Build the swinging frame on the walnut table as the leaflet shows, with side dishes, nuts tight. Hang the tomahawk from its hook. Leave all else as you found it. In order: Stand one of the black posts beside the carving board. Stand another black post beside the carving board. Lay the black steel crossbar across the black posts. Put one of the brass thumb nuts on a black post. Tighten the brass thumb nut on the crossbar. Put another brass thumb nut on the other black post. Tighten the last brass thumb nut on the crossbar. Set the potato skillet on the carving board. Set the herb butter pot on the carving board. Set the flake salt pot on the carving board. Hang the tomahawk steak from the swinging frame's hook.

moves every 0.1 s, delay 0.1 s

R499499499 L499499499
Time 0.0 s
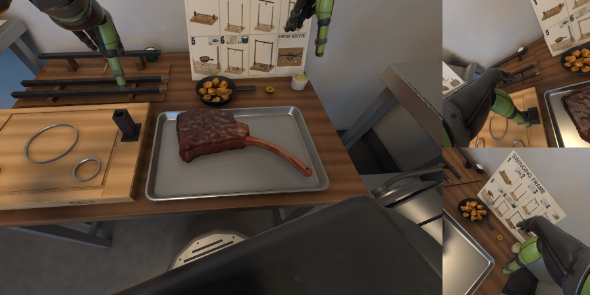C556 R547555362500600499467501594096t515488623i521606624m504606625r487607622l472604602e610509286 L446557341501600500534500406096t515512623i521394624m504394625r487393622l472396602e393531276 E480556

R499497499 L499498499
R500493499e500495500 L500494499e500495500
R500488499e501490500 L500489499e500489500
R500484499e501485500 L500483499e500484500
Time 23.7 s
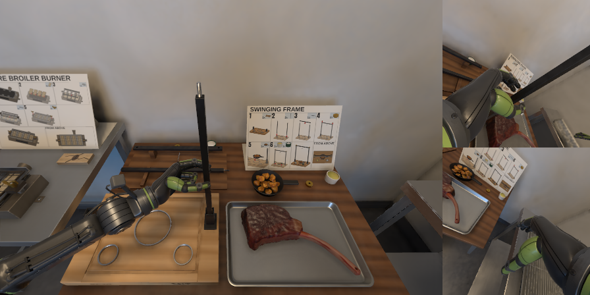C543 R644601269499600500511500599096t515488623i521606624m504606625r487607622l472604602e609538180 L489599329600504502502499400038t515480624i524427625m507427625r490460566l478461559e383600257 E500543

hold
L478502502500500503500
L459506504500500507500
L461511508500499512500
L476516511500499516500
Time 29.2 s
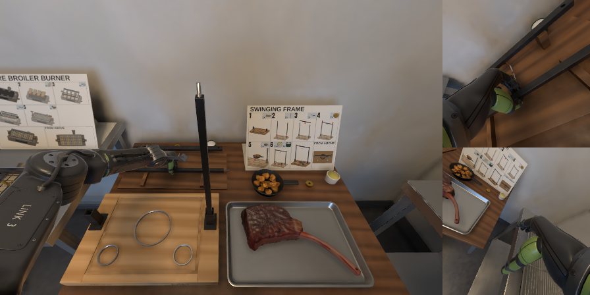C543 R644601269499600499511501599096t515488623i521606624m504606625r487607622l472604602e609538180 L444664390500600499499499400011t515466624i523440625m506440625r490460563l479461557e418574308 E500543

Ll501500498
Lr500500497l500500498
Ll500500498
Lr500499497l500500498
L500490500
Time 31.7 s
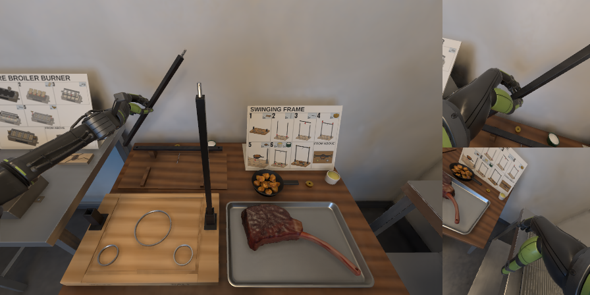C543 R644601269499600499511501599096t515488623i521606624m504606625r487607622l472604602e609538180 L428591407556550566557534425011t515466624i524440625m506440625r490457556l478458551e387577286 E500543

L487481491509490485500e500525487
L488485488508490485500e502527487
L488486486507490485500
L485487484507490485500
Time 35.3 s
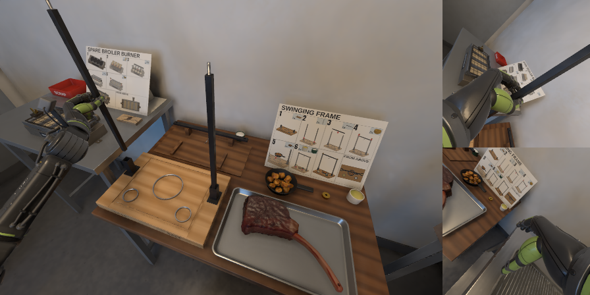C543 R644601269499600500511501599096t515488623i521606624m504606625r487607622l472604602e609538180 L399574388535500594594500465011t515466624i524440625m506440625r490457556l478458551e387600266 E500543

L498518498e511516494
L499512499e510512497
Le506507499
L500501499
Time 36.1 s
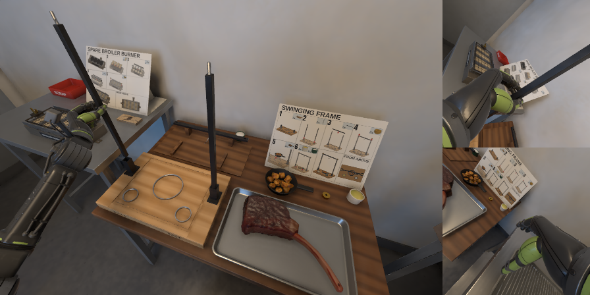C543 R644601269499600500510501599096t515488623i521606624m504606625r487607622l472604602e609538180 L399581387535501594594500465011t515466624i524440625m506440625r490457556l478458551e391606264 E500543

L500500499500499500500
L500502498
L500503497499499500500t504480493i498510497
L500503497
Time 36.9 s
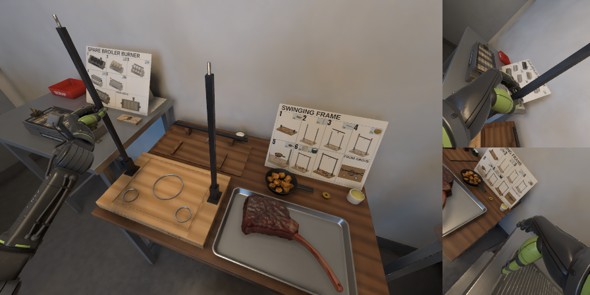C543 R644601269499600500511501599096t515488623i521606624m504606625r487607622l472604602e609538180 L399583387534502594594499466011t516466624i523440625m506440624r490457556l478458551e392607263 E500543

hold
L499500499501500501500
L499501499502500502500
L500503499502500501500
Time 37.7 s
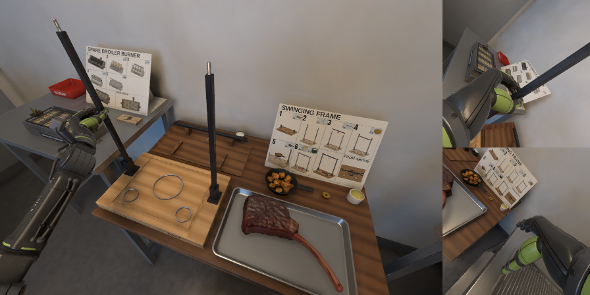C543 R644601269499600500511501599096t515488623i521606624m504606625r487607622l472604602e609538180 L399585386534500594594501466011t516466624i523440625m506440624r490457556l478458551e393609262 E500543

L499505500e503502499
L499504499e503502498
L500505499
L500505500
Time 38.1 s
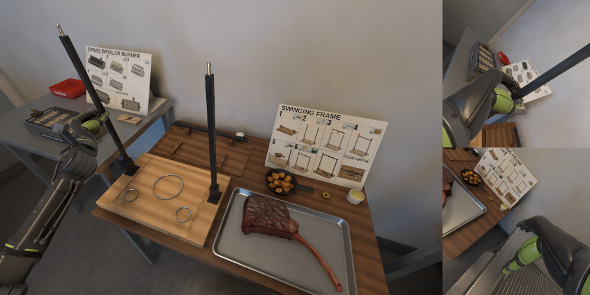C543 R644601269499600500511501599096t515488623i521606624m504606625r487607622l472604602e609538180 L398588386533500594594501467011t515466624i523440625m506440624r490457556l478458551e395611262 E500543

L500504500e507507500
L500504499e509508499
L500505499
L499504500
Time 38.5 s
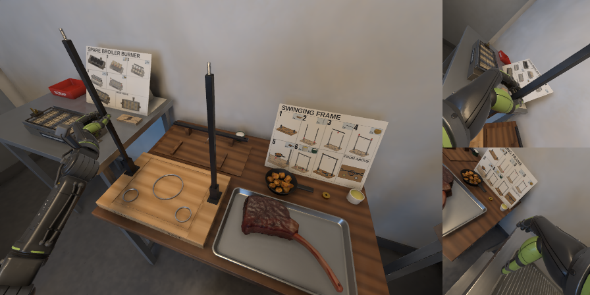C543 R644601269499600500510501599096t515488623i521606624m504606625r487607622l472604602e609538180 L399591386534500594594501466011t515466624i523440625m506440624r490457556l478458551e398613261 E500543

L499504500
L499504500
L500504499
L500505499
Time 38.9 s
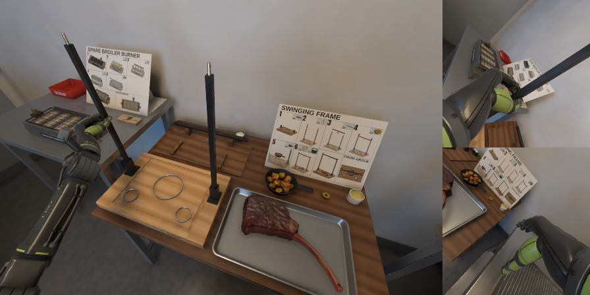C543 R644601269499600500511501599096t515488623i521606624m504606625r487607622l472604602e609538180 L398593386533500594594501467011t515466624i523440625m506440624r490457556l478458551e399614261 E500543

L500505500
L500504500
L500504499
L499504499
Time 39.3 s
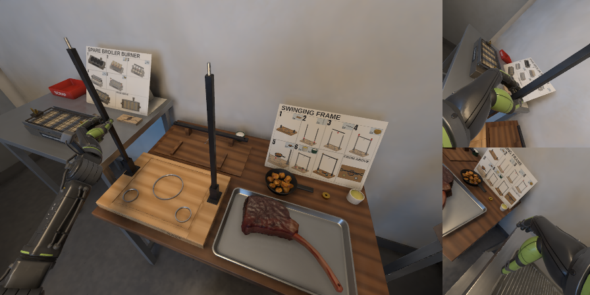C543 R644601269499600500511501599096t515488623i521606624m504606625r487607622l472604602e609538180 L399595386534500594594501466011t515466624i523440625m506440624r490457556l478458551e400616260 E500543

L499504500
L499504500
L500504500
L500502499
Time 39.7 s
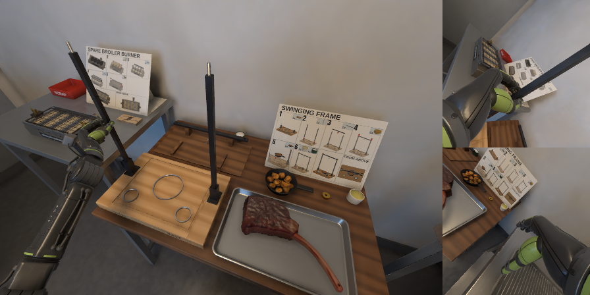C543 R644601269499600500511501599096t515488623i521606624m504606625r487607622l472604602e609538180 L398598386534500594594501466011t515466624i523440625m506440624r490457556l478458551e402617260 E500543

Li499511496m499509497
hold
hold
Lt502486495i498508497m500506497
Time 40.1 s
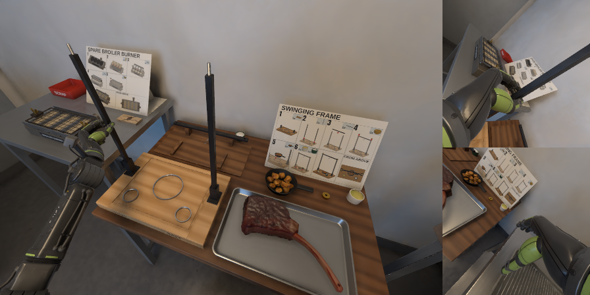C543 R644601269499600500511501599096t515488623i521606624m504606625r487607622l472604602e609538180 L399598386534500594594501466011t515466624i524440625m506440625r490457556l478458551e402617260 E500543

L499499500501500500500t501496499i499502499m500502499
Lt500501500i500499500m500499500
Lt500503500i501496500m500496500
Lt501505500i500494500m500494500r500500501
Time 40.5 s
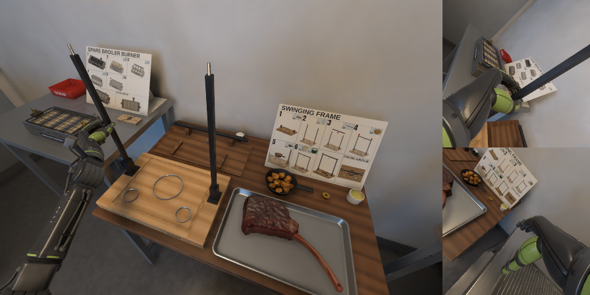C543 R644601269499600500511501599096t515488623i521606624m504606625r487607622l472604602e609538180 L398598386534499594594502466015t515468624i523438625m506438625r490457556l478458551e403617260 E500543

Lt501513500i500487500m500487500r500502503l500500503
Lt500511500i500490500m500490500r500502506l501502505
Lt500507500r500501504l501502506
Li500499500r500500502l500501503
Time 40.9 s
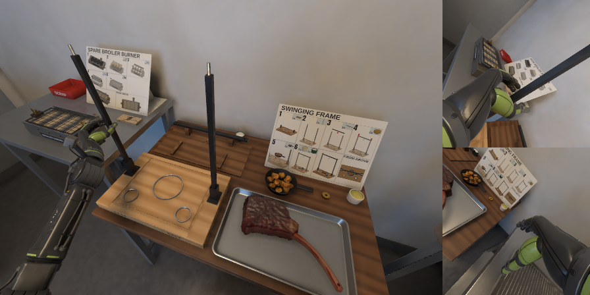C543 R644601269499600500511500599096t515488623i521606624m504606625r487607622l472604602e609538180 L398598386534499594594502466038t515479624i523427625m506427625r490459561l478460556e402617260 E500543

Lr500500502l500500502
Ll500500502
L499500499r500500502
Lr500500502
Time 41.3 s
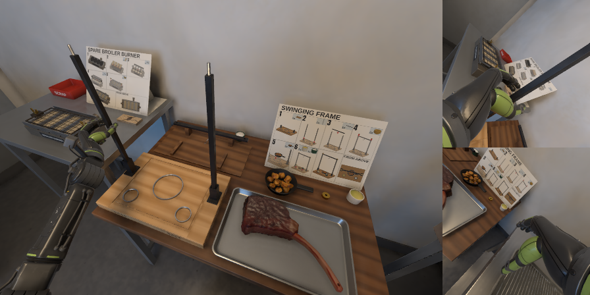C543 R644601269499600500511500599096t515488623i521606624m504606625r487607622l472604602e609538180 L398598386534499594594502466039t515480624i523427625m506426625r490459563l478460558e402617260 E500543

Lr500500502
Lr500500502l501501501
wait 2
L497500479498501502500t500503500i500497500m501497500
L497500460496502504500e473493461
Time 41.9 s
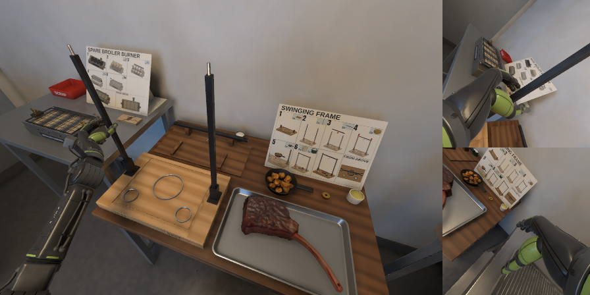C543 R644601269499600500511501599096t515488623i521606624m504606625r487607622l472604602e609538180 L398598385534500594594502466039t515480624i523427625m506426625r490459566l479461560e400617257 E500543

L507499458494505507500e466484460
L520498466492508510500
L527499474490509511500
L528500480489509512500
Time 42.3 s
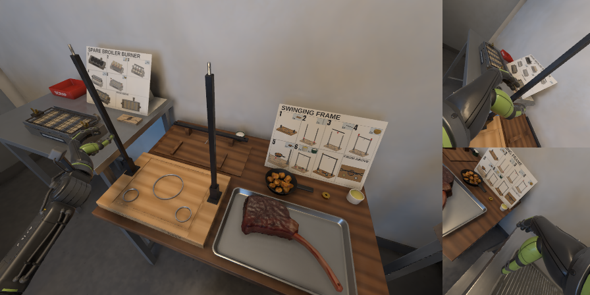C543 R644601269499600500511500599096t515488623i521606624m504606625r487607622l472604602e609538181 L403598369540513591591509458044t515483624i523424625m507423625r490459566l479461560e387609244 E500543

L526501484489509512500
L524503487489509512500
L521504491489509512500e479468506
L518505495489509512500e482470510
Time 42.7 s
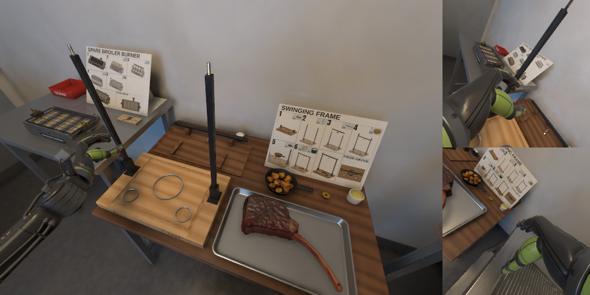C543 R644601269499600500511500599096t515488623i521606624m504606625r487607622l472604602e609538181 L416600362547538580581517444044t515483624i523424625m507423625r490459566l479461560e377597244 E500543

L514508500489509512500e487474514
L512510506490509512500
L509512511490509512500
L507513512490509511500
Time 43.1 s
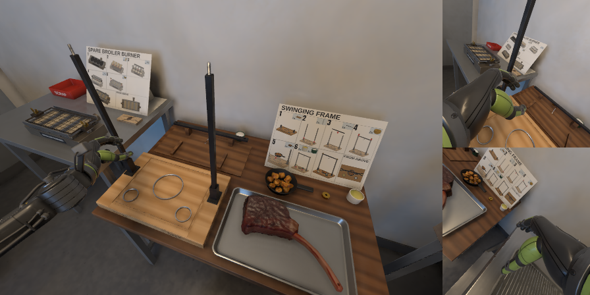C543 R644601269499600500511500599096t515488623i521606624m504606625r487607622l472604602e609538181 L421604362548555568571521433044t515483624i523424625m507423625r490459566l479461560e374588250 E500543

L503508508494506507500
L501502503498502503500
hold
L500499500
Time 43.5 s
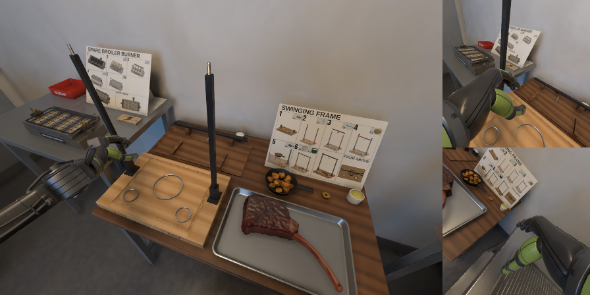C543 R644601269499600500511501599096t515488623i521606624m504606625r487607622l472604602e609538180 L423608365547564560564522427044t515483624i523424625m507423625r490459566l479461560e374587253 E500543

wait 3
L500499501
hold
L499500501
hold
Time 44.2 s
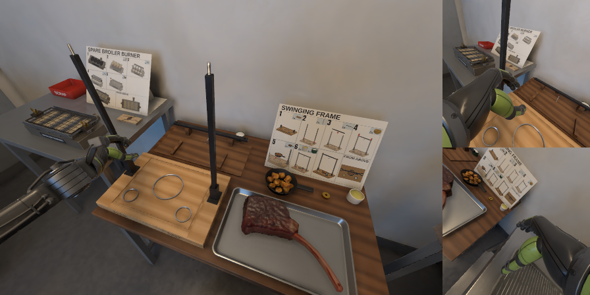C543 R644601269499600500511500599096t515488623i521606624m504606625r487607622l472604602e609538180 L423607365547564561564522427044t515483624i523424625m507423625r490459566l479461560e374587254 E500543

hold
B503500497
B512500487
B526500472
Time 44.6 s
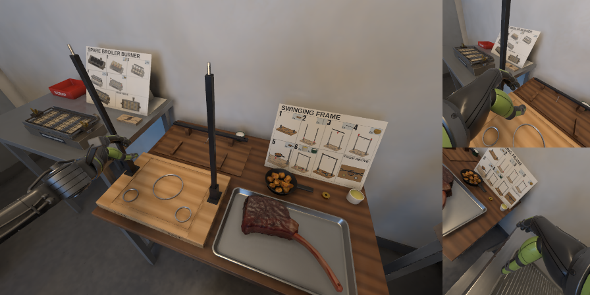C543 R644601269499600500510500599096t515488623i521606624m504606625r487607622l472604602e609538181 L422607365547564561564522427044t515483624i523424625m507423625r490459566l479461560e374587257 E500543

B539500458
B549500448
B554500442
B556500440
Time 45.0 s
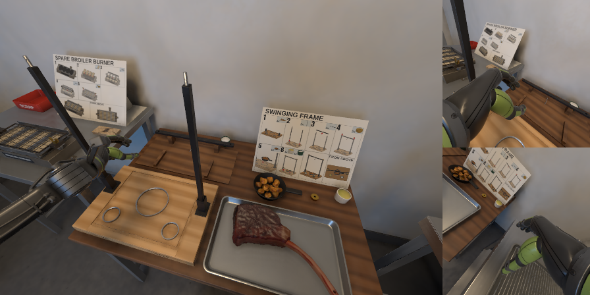C543 R644601270500600499510501599096t515488623i521606624m504606625r487607622l472604602e609538182 L423608366547564561564522427044t515483624i523424625m507423625r490459566l479461560e375588261 E500543

B555499441
B550499446
B541499456
B529500468
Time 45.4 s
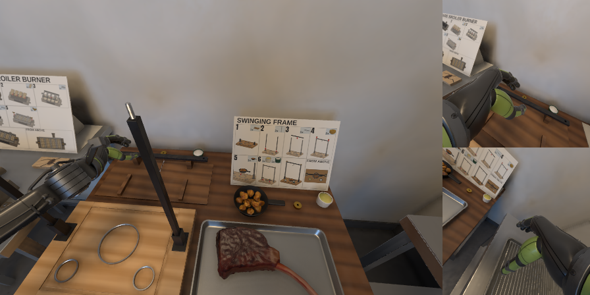C543 R644601268500600499511501599096t515488623i521606624m504606625r487607622l472604602e609538180 L423608365547564560564522427044t515483624i523424625m507423625r490459566l479461560e375587256 E500543

B516500482
hold
hold
hold
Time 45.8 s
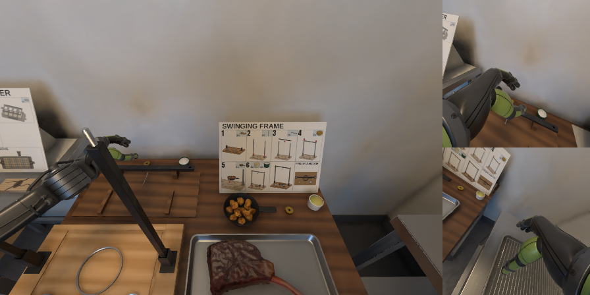C543 R644601268499600500511500599096t515488623i521606624m504606625r487607622l472604602e609538179 L422607364547564561564522427044t515483624i523424625m507423625r490459566l479461560e374587253 E500543

hold
hold
hold
hold
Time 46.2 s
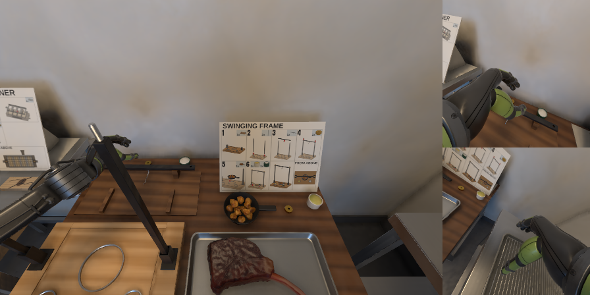C543 R644601269499600500511500599096t515488623i521606624m504606625r487607622l472604602e609538180 L422608365547564561564522427044t515483624i523424625m507423625r490459566l479461560e374587254 E500543

hold
hold
L502508508496504505500
L504517517492508511500
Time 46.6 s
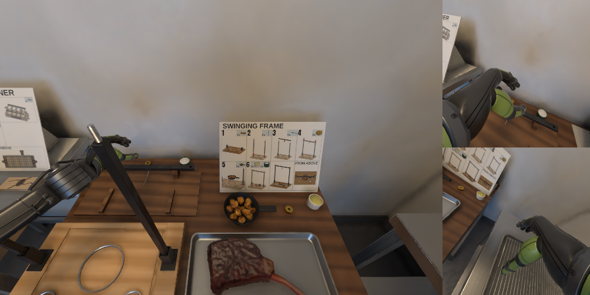C543 R644601269499600500510500599096t515488623i521606624m504606625r487607622l472604602e609538181 L423608365547565560564522426044t515483624i523424625m507423625r490459566l479461560e375587255 E500543

L505522522490510513500
L504524521490510513500
L504523518491510513500
L503523515491510513500
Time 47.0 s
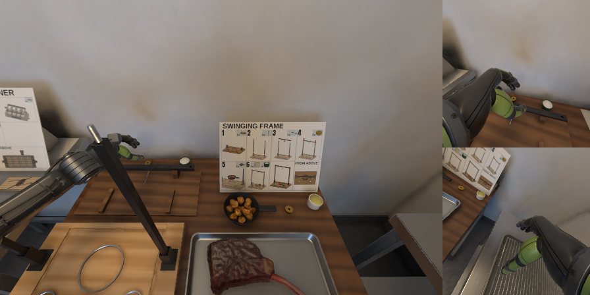C543 R644601269499600500511501599096t515488623i521606624m504606625r487607622l472604602e609538180 L425620374540582541546521414044t515483624i523424625m507423625r490459566l479461560e379587266 E500543

L501523514491510513500
L499523513491510513500
L496522513491511513500
L494521513492511513500
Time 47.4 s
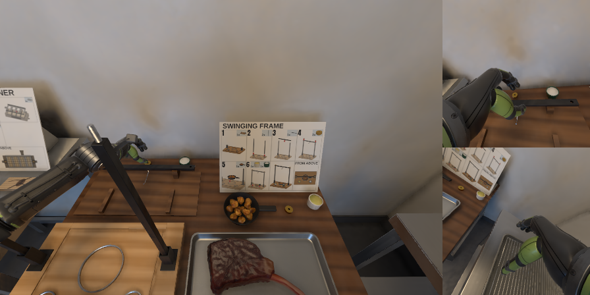C543 R644601269499600500511501599096t515488623i521606624m504606625r487607622l472604602e609538180 L424629378530592526531516406044t515483624i523424625m507423625r490459566l479461560e384587276 E500543

L492521513492511513500
L490521512492511513500
L488520513492510513500
L487519513492510513500
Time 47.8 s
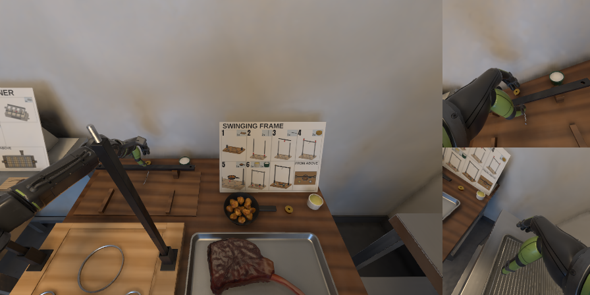C543 R644601269499600500511501599096t515488623i521606624m504606625r487607622l472604602e609538180 L420639383515598510512508401044t515483624i523424625m507423625r490459566l479461560e390586284 E500543

L489516511494509511500
L490513509495508509500
L494508505497505506500
hold
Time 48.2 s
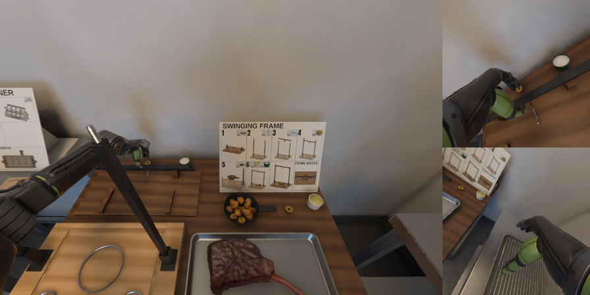C543 R644601269499600499511501599096t515488623i521606624m504606625r487607622l472604602e609538180 L415646387500600500499500400044t515483624i523424625m507423625r490459566l479461560e396585291 E500543

hold
hold
hold
hold
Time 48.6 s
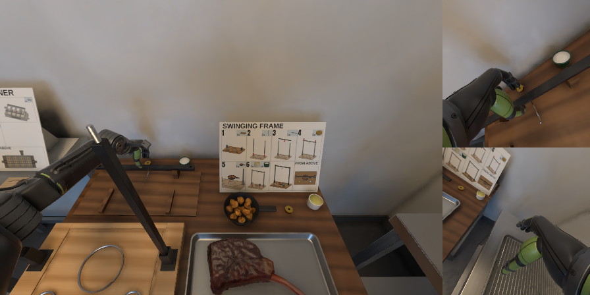C543 R644601269499600500511501599096t515488623i521606624m504606625r487607622l472604602e609538180 L415646388499600500499500400044t515483624i523424625m507423625r490459566l479461560e396585291 E500543

L499499499
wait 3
L498508499
L498516499
L499519500e506506501
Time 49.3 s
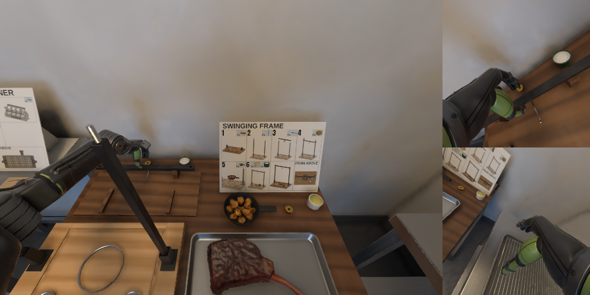C543 R644601269499600500511501599096t515488623i521606624m504606625r487607622l472604602e609538180 L415648387499600499499499400044t515483624i523424625m507423625r490459566l479461560e397586291 E500543

L500517500e505504502
L500514500501500500500e504504501
L500510499
L499505499
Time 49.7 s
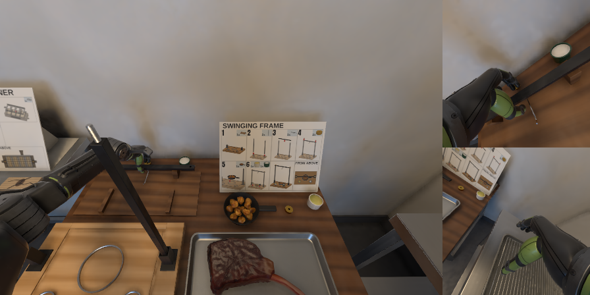C543 R644601269499600499510501599096t515488623i521606624m504606625r487607622l472604602e609538180 L415655387499600500499500400044t515483624i523424625m507423625r490459566l479461560e399588291 E500543

hold
hold
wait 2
Lt501491500i498508500m497507500
Lt501484501i499507501m496507502
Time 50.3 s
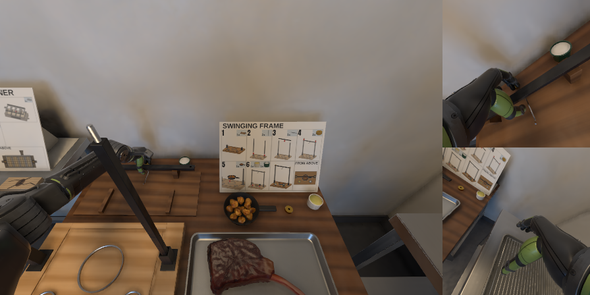C543 R644601269499600499511501599096t515488623i521606624m504606625r487607622l472604602e609538180 L415656387499600500499500400041t515481624i523425625m506425625r490459566l479461560e399588291 E500543

Lt501484501i499507501m497507502
Lt501487500i500507501m499508501
Lt501487498i500507500m501510499
Lt502482496i500507500m501511498
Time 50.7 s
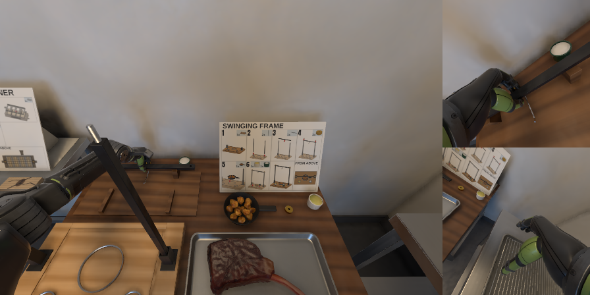C543 R644601269499600500511501599096t515488623i521606624m504606625r487607622l472604602e609538180 L415656387499600500499500400019t516467626i522433627m503433627r490459566l479461560e399588291 E500543

Lt502478493i499507500m501512497
Lt501478493m501513496
Lt500479493i499509499
Lt499480493i499510498
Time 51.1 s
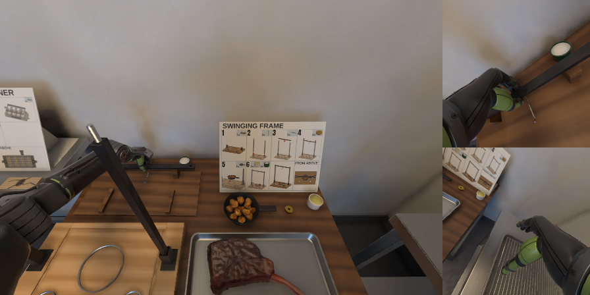C543 R644601269499600500511501599096t515488623i521606624m504606625r487607622l472604602e609538180 L415656388499600500499500400017t516466626i522434628m504434628r490459566l479461560e399588291 E500543

Lt499481493
Lt498481493
L499498499
L499485499
L499469500
L500453502
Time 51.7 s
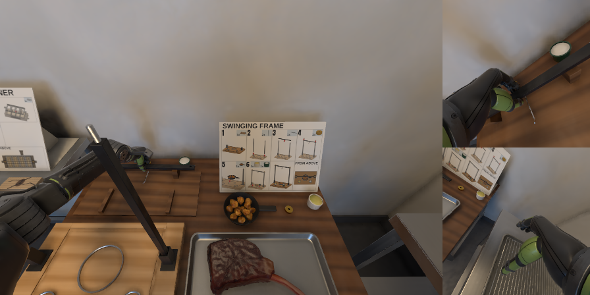C543 R644601269499600499511501599096t515488623i521606624m504606625r487607622l472604602e609538180 L415652387499600500499500400017t515466626i522434628m504434628r490459566l479461560e397586290 E500543

L501447501
L502445502
L502446503500501499500
L502447503e495477505
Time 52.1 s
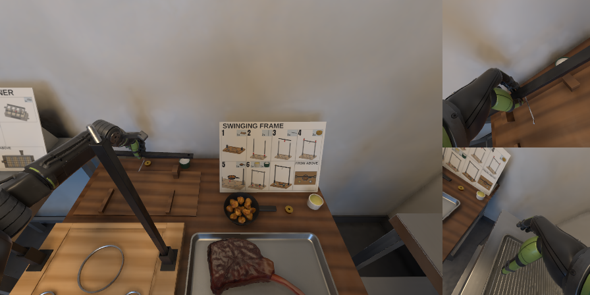C543 R644601269499600499511501599096t515488623i521606624m504606625r487607622l472604602e609538180 L416631388499600501499501400017t515466626i522434628m504434628r490459566l479461560e393578291 E500543

L502448503500501500500
L502447503501501500500
L501446502
L501447501501502500500
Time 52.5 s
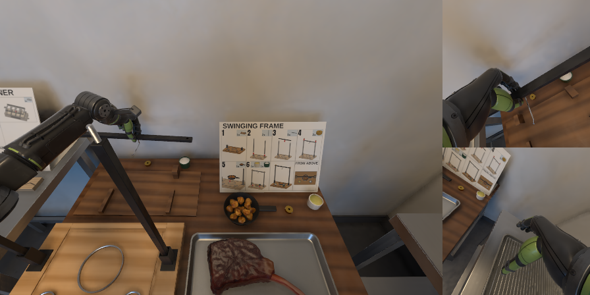C543 R644601269499600499511501599096t515488623i521606624m504606625r487607622l472604602e609538180 L417609390500600502497502400017t515466626i522434628m504434628r490459566l479461560e392569293 E500543

L501450501
L500468500
hold
hold
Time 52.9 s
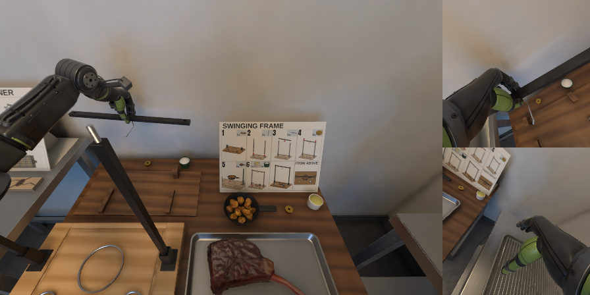C543 R644601269499600499511501599096t515488623i521606624m504606625r487607622l472604602e609538180 L417593390500600502496502400017t515466626i522434628m504434628r490459566l479461560e393564295 E500543

L499499500
hold
B494500500
B483500500
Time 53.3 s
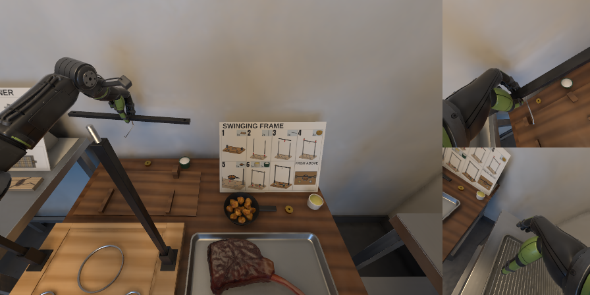C543 R644601268499600499511501599096t515488623i521606624m504606625r487607622l472604602e609538179 L417593391500600502496502400017t515466626i522434628m504434628r490459566l479461560e393564295 E500543

B470500500
B459500500
B450501500
B444501500
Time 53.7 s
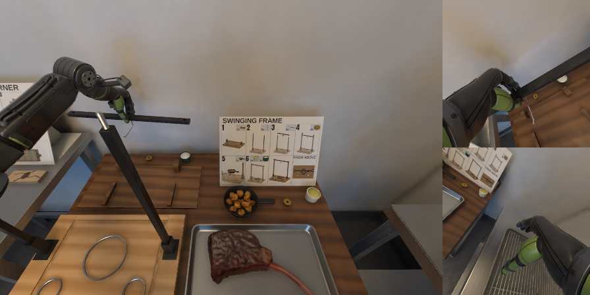C543 R644601267499600499511501599096t515488623i521606624m504606625r487607622l472604602e608538175 L417593389500600502496502400017t515466626i522434628m504434628r490459566l479461560e392564290 E500543

B440500500
B440500501
B442500501
B446500500
